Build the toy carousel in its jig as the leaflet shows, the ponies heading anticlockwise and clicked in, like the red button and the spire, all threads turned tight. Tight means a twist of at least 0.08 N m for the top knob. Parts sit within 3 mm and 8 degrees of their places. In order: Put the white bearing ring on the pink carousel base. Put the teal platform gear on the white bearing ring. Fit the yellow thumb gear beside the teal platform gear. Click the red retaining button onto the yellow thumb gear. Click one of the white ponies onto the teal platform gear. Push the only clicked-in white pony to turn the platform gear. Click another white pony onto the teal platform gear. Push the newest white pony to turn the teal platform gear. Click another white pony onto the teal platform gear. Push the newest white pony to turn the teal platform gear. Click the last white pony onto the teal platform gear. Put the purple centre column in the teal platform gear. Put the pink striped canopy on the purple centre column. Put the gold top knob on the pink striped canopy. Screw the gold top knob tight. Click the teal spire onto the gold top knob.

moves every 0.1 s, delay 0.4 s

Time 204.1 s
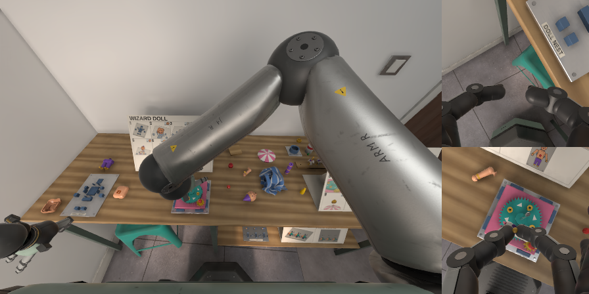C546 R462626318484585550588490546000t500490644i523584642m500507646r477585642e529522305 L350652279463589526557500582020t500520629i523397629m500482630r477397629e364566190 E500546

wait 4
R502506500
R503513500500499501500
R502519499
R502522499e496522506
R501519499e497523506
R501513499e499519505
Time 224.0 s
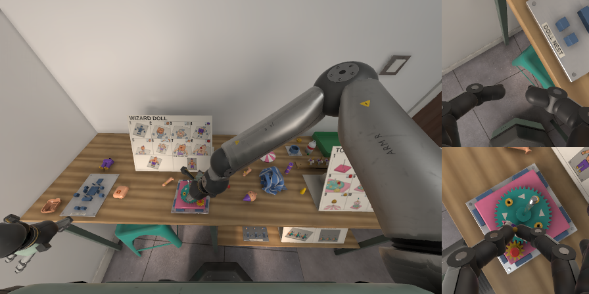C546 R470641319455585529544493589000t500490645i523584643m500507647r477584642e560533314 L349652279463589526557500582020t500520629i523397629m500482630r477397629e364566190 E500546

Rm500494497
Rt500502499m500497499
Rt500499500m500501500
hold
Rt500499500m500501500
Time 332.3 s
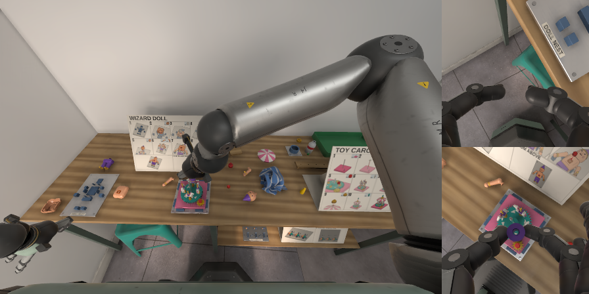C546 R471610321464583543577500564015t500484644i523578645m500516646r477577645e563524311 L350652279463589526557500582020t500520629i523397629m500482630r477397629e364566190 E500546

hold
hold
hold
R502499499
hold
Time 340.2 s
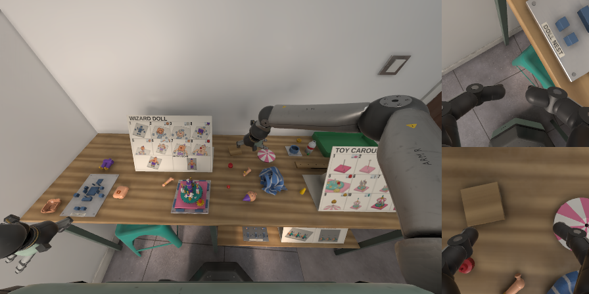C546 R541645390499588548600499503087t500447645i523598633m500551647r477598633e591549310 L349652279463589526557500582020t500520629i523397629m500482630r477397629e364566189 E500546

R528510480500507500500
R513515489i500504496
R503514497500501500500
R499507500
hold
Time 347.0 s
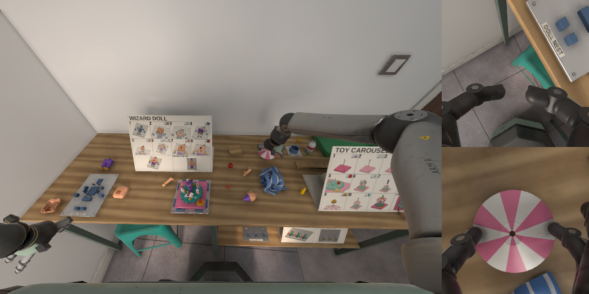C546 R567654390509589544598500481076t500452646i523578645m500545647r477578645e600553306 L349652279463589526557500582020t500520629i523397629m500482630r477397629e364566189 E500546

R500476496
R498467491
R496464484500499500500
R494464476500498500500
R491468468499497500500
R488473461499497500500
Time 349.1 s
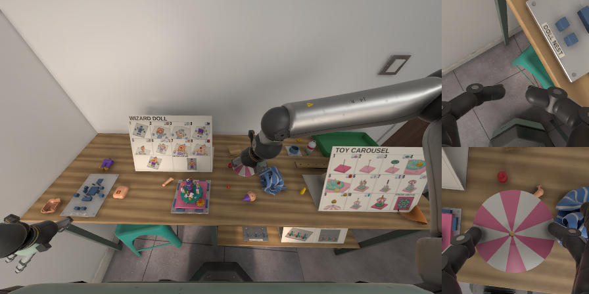C546 R520622338491590543598500520076t500452646i523578645m500545647r477578645e592529306 L349652279463589526557500582020t500520629i523397629m500482630r477397629e364566190 E500546

R454499477500489501500e460498508
R456499476500489501500e460498505
R459499474500489501500e463501504
R464500474500490501500e466502502
R477505481500494501500
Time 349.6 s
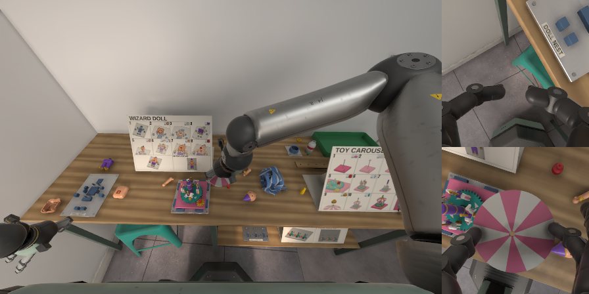C546 R494622326481590540591501541076t500452646i523578645m500545647r477578645e571528312 L349652279463589526557500582020t500520629i523397629m500482630r477397629e364566190 E500546

R488509489500497500500
R497507495
hold
hold
R501499499
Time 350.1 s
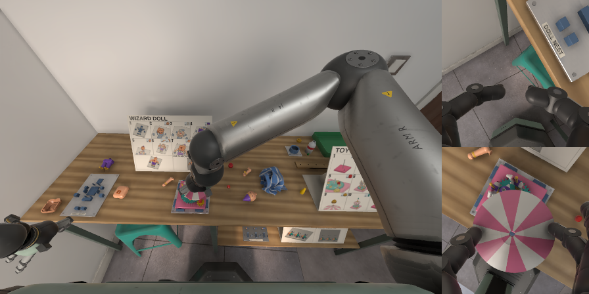C546 R475624315475590536583501555076t500452646i523578645m500545647r477578645e555529313 L350652279463589526557500582020t500520629i523397629m500482630r477397629e364566190 E500546

R500499500
R495499507
R490500514
R486501521
R484502525499500501500
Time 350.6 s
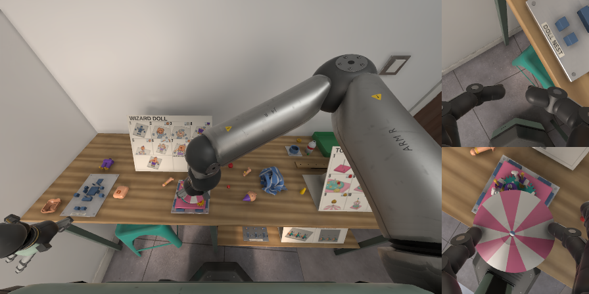C546 R474625314475590536583501556076t500452646i523578645m500545647r477578645e554530313 L349652279463589526557500582020t500520629i523397629m500482630r477397629e364566190 E500546

R487505520
R492508512
R497510504
R500510500
R501506499
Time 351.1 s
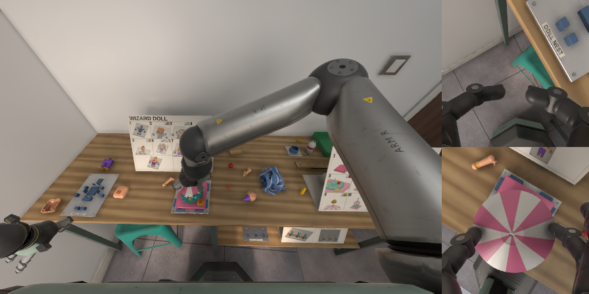C546 R467626324475590535583502556076t500452646i523578645m500545647r477578645e552533314 L350652279463589526557500582020t500520629i523397629m500482630r477397629e364566190 E500546

hold
hold
hold
R501501499
R501504499
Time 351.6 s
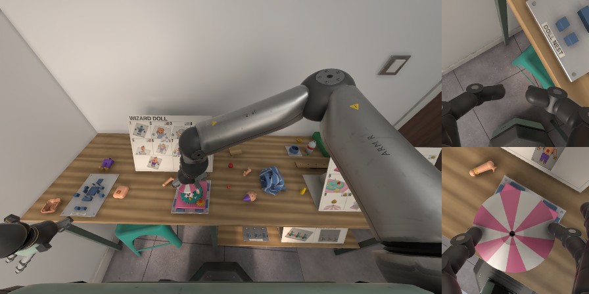C546 R466631327474590535583502556076t500452646i523578645m500545647r477578645e551536314 L350652279463589526557500582020t500520629i523397629m500482630r477397629e364566190 E500546

R501505499
R501504499
R501502499
hold
hold
hold
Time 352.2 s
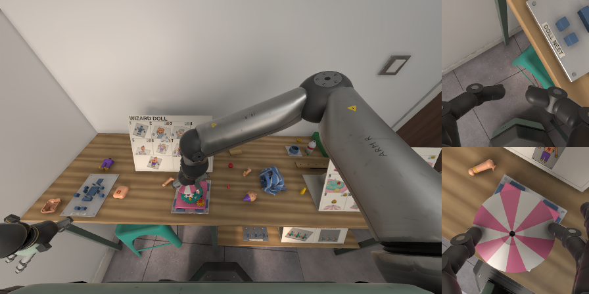C546 R466633327474590535583502556076t500452646i523578645m500545647r477578645e550538315 L350652279463589526557500582020t500520629i523397629m500482630r477397629e364566190 E500546

R501502499
R501505499
R501507499
R501506499
R501503499
hold
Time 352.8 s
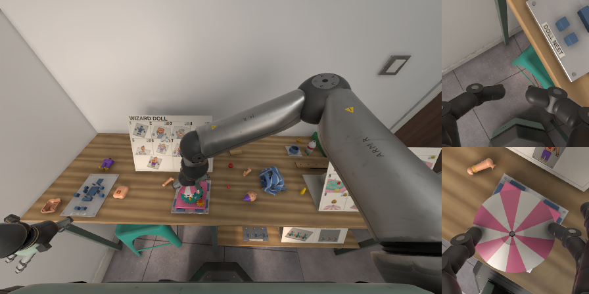C546 R466635327474590535583502556076t500452646i523578645m500545647r477578645e550539315 L350652279463589526557500582020t500520629i523397629m500482630r477397629e364566190 E500546

hold
Rt500530495m500456488
Rt500522497i500506497m500468494r500507497
R501500499t500503500i500514492m500493500r500514492
Rt500490500i500523485m500510500r500523485
Rt500488500m500513500r500517488
Rt500487499i500511491m500516499r500512491
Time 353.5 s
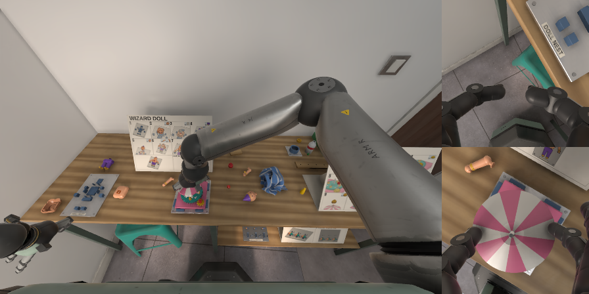C546 R466636327474590535583502556076t500452646i523579645m500545647r477579645e550540315 L350652279463589526557500582020t500520629i523397629m500482630r477397629e364566190 E500546

Rt500493499m500508499
Rt500499499i500502498m500502499
Ri500502498m500499500
hold
Ri500504496
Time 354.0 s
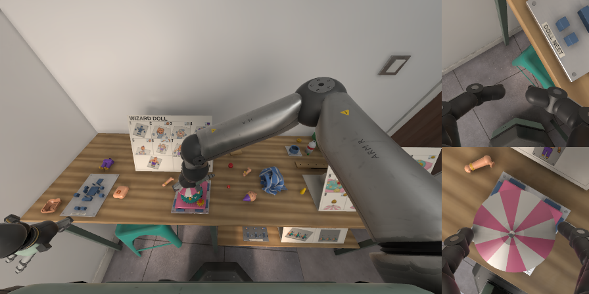C546 R466637327474590535583502556103t500439645i523600632m500559646r477602630e550540315 L350652279463589526557500582020t500520629i523397629m500482630r477397629e364566190 E500546

Ri500503498m500499500
hold
R501497499i500504497
R501489499i500502498
R501481499
R501479499i500501499
R501481499
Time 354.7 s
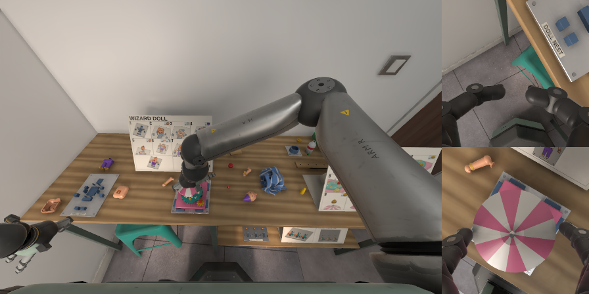C546 R466636327474590535583502556100t500440645i523602630m500558646r477603629e550540315 L350652279463589526557500582020t500520629i523397629m500482630r477397629e364566190 E500546

R501489499
R501496499
hold
hold
E502500
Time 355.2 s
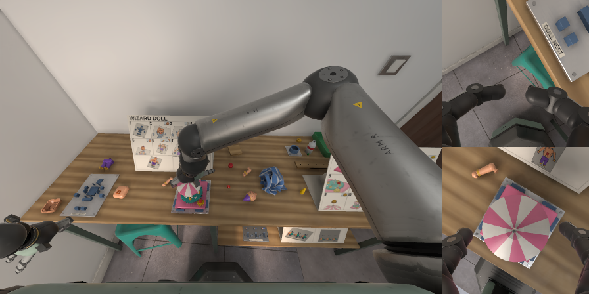C546 R466628327474590535583502556100t500440645i523601630m500558646r477603629e551534314 L350652279463589526557500582020t500520629i523397629m500482630r477397629e364566190 E500546

E514499
E538498
E568495
E599493
E625491
E644490
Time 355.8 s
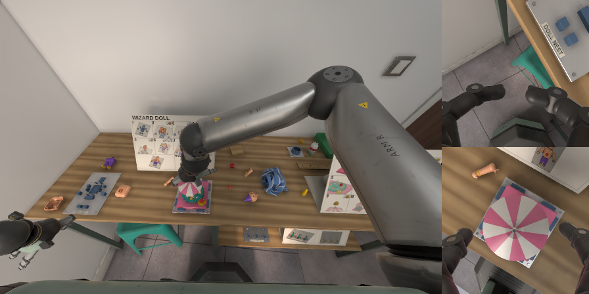C546 R471628328476590536586502551100t500440645i523602630m500558646r477603629e556534311 L353652288465589528562500579020t500520629i523397629m500482630r477397629e362566197 E503546

E656489
E657489
E649490
E632491
E608492
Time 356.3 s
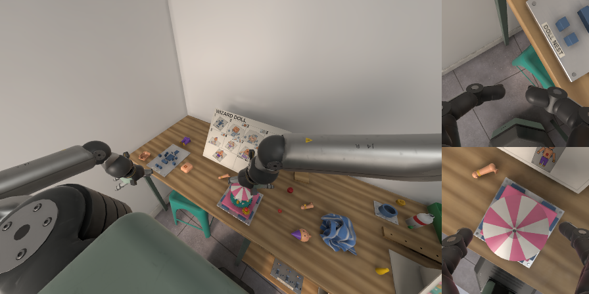C543 R541629322504590543599502487100t500440645i523602630m500558646r477603629e597535256 L423653364489589544597500524020t500520629i523397629m500482630r477397629e374567287 E541543

E577494
E544497
hold
hold
hold
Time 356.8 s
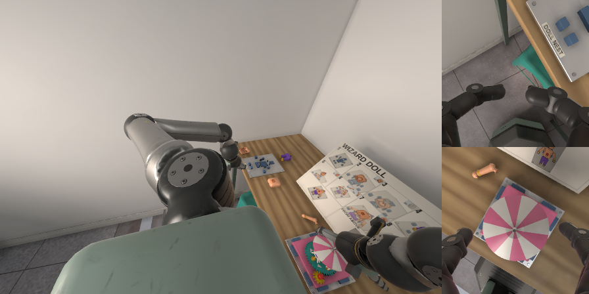C540 R594630273530590531568502427100t500440645i523602630m500558646r477603629e595537186 L529654380520589540590500456020t500520629i523397629m500482630r477397629e443569352 E581540

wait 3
E499500
E487500
E467501
E441503
E413505
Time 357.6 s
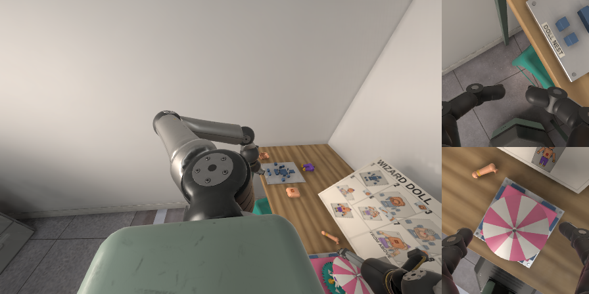C540 R597630266532590529563502422100t500440645i523602630m500558646r477603629e592537180 L540654377522589539587500450020t500520629i523397629m500482630r477397629e452569355 E585540

E388506
E366507
E348507
E336508
E329508
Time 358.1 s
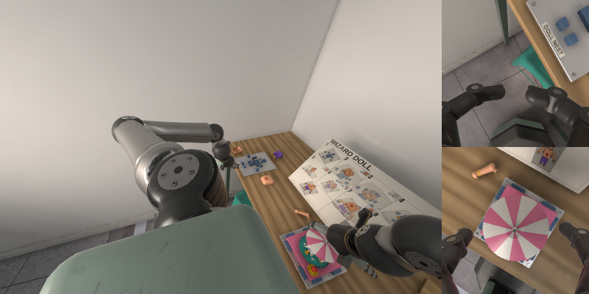C541 R578630296521590538585502448100t500440645i523602630m500558646r477603629e602536213 L487654382508589544598500482020t500520629i523397629m500482630r477397629e411568332 E566541

E327508
E331508
E341508
E356507
E376506
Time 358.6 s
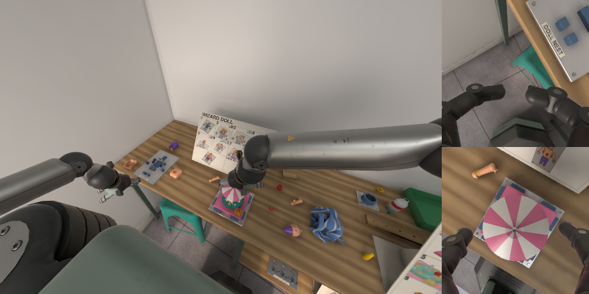C544 R493629331484590540594502533100t500440645i523602630m500558646r477603629e572535297 L369653315471589534576500565020t500520629i523397629m500482630r477397629e359567225 E515543

E400505
E427504
E456502
hold
hold
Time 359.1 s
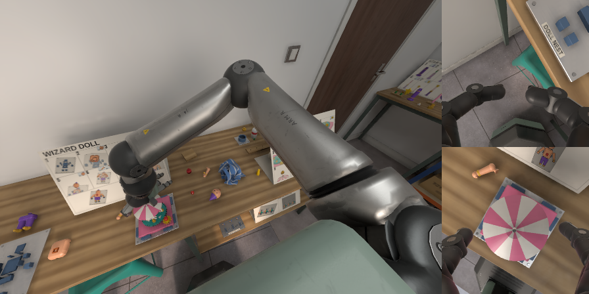C546 R420628297461590518545502589100t500440645i523602630m500558646r477603629e501534328 L342652199455589504510500600020t500520629i523397629m500482630r477397629e398566128 E471546

hold
hold
hold
hold
R501493500500503500500t500501500i500501499m500498500
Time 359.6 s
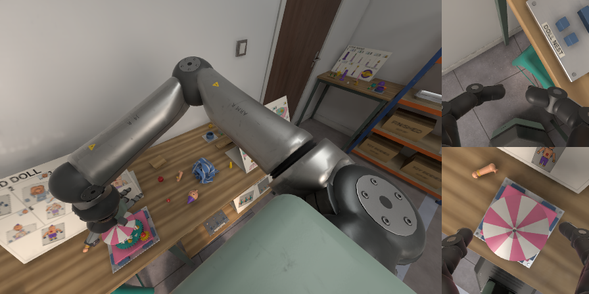C546 R410628284458590512531502595100t500440645i523602630m500558646r477603629e485534327 L348652176455589498495500600020t500520629i523397629m500482630r477397629e414566114 E462546

R501486501500507500500t500504500m500495500
R503482503499511500500t500508500m500491500
R505482507498514501500t500511500m500489500
R507488515497516501500t500510500m500489500
R510497522495517501500t500507500m500489500
R511500526493518502500t500506500m500489500
R512501526493517503500t500506500m500488500
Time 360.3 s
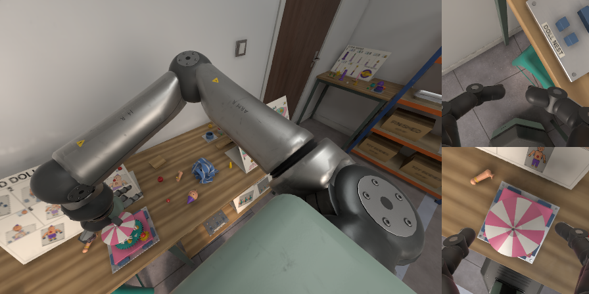C546 R411621286460590516545504589086t500447645i523601631m500550646r477603629e485530326 L348652176455589498495500600020t500520629i523397629m500482630r477397629e414566114 E462546

R512501525494517503500t500507500m500488500
R512501525494517502500t500508500m500494500
R511501525494517502500t500509500m500495500
R511502526494517502500t500511500m500496500
R511501526494517502500t500504500m500499500
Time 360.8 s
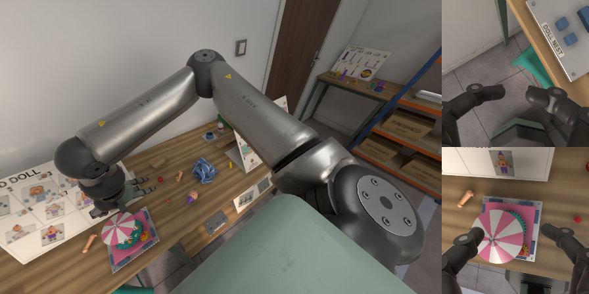C546 R416621300462591518571516568059t500456645i523601631m500533646r477603629e494533334 L348652176455589498495500600020t500520629i523397629m500482630r477397629e414566114 E462546

R511501526494517503500t500507499i500500499m500488498r500499501e518501510
R511501525494517503500t500501500i500502498m500499500r500500499e517503509
R512501525494517502500t500504500
R512501525494517502500t500506499i500503497m500495499r500500499
R512501525495517503500t500515497i500499500m500480494r500499501
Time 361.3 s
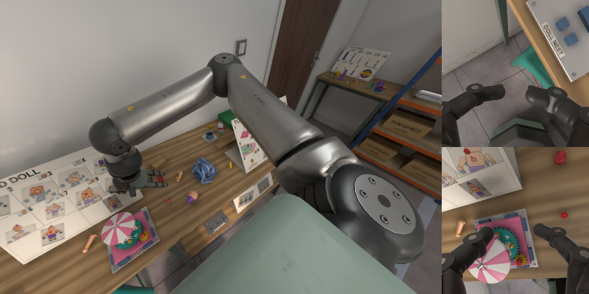C546 R421622314464591519588526540043t500466645i523600631m500526646r477603629e504535341 L348652176455589498495500600020t500520629i523397629m500482630r477397629e414566114 E462546

R511501525495517503500t500501500i500503497m500502500r500503497
R511501525495517503500t500499501i500502498m500509502r500503497
R511501525494518503500i500503498r500504496
R511501525494518503500
R512501526495517503500i500504497r500504496
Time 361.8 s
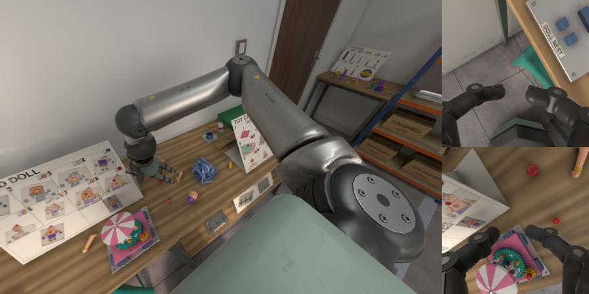C546 R427622328466592520594534506021t500476643i523597634m500514643r477598633e514539346 L347652176455589498495500600020t500520629i523397629m500482630r477397629e414566114 E462546

R512501526495517503500t500499500i500504496
R511501525495517503500
R511502525495517503500i500503497r500507494
R511502526495518503500
R512501526495518503500r500504496
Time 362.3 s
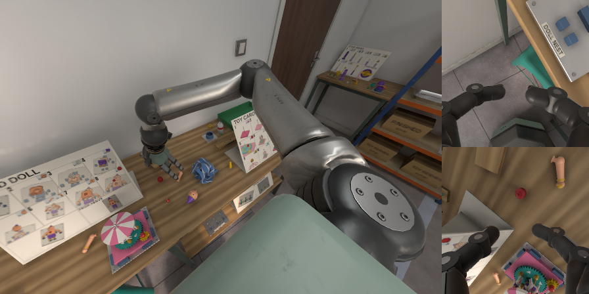C546 R432623342468592521588538471037t500472645i523600631m500527646r477598633e524542349 L347652176455589498495500600020t500520629i523397629m500482630r477397629e414566114 E462546

R512500525495517503500e511502502
R511501525495517503500e508500501
R511501526495517503500i500504496e507502501
R511501526496518503500r500502498
R511501526496518503500
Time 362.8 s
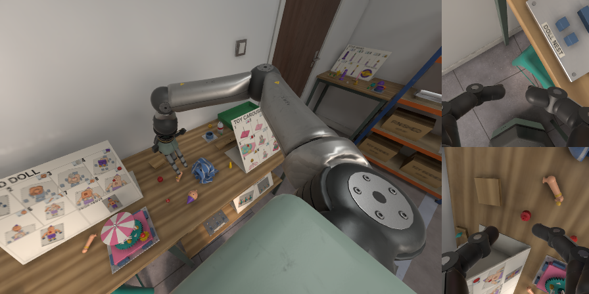C546 R438625356470593522571538440038t500472645i523600632m500527646r477601631e531545351 L347652176455589498495500600020t500520629i523397629m500482630r477397629e414566114 E462546

R512502525495518504500r500502498
R512501525495517504500
R512501525496517503500r500505496
R511501525496517503500
R511501525496517504500
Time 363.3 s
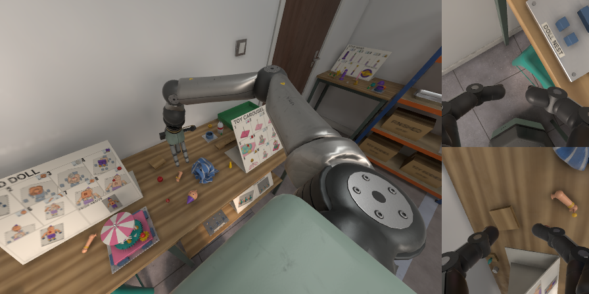C546 R443625371472593523544534417038t500471645i523600632m500527646r477598633e536546351 L347651176455589498495500600020t500520629i523397629m500482630r477397629e414566114 E462546

R511501525496518504500
R511501526496518503500r500502498
R511501526496518503500
R511501525496517504500
R512501525497517504500r500502498
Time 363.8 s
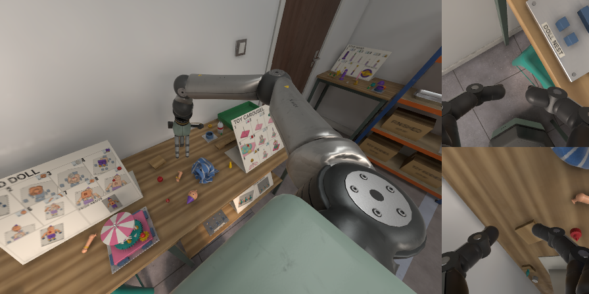C546 R448626385474593524512528405038t500471645i523600632m500527646r477601630e539549352 L347651176455589498495500600020t500520629i523397629m500482630r477397629e414566114 E462546

R512501525497518504500r500503497
R511501525496518504500
R511501525496517503500
R511501525497518503500
R511501525497518504500
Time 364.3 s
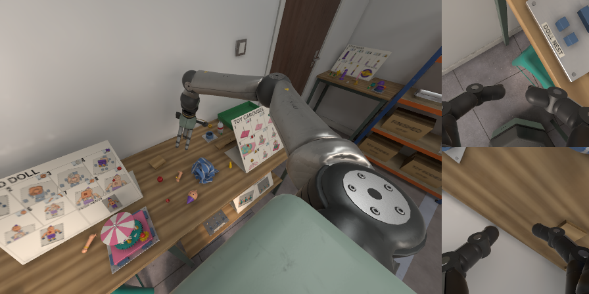C546 R454627399475594526478520405038t500471645i523600632m500527646r477601631e539551352 L347651175455589498495500600020t500520629i523397629m500482630r477397629e414566114 E462546

R511501524497517504500
R511501525497517504500
R511501524497517504500
R510501521497516503500
R508501517498512502500
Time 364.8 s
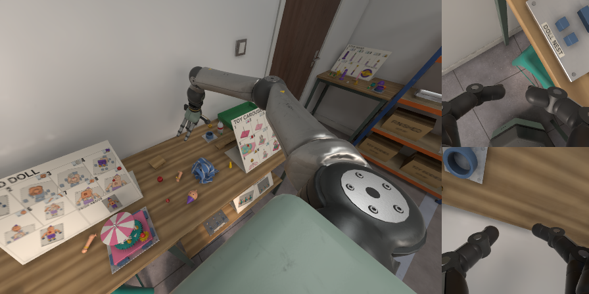C546 R460628413478594526447511416038t500471645i523600632m500527646r477601631e535553351 L347651175455589498495500600020t500520629i523397629m500482630r477397629e414566113 E462546

R505500511499508502500
R503499505
hold
R502499499501500500500
hold
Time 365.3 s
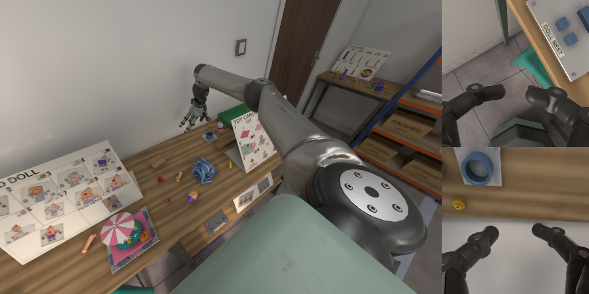C546 R464629424479594527427503432038t500471645i523600632m500527646r477601631e528554350 L347651175455589498495500600020t500520629i523397629m500482630r477397629e414566113 E462546

hold
hold
B500500501
R503499500 B500499502
R504499500500501500500 B499498503
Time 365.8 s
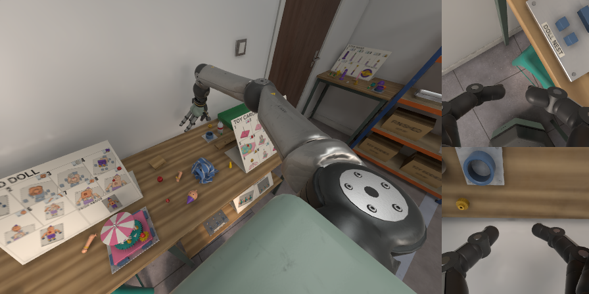C546 R464629424479594528426503433038t500471645i523600632m500527646r477601631e529554351 L347651175455589498495500600020t500520629i523397629m500482630r477397629e414566113 E462546

R506499500 B499498504
R508499500500501500500 B499497506
R509499500500502500500 B499497507
R509500500 B499496508
R511500500500502500500 B499495510
R512499500500502500500 B498495511
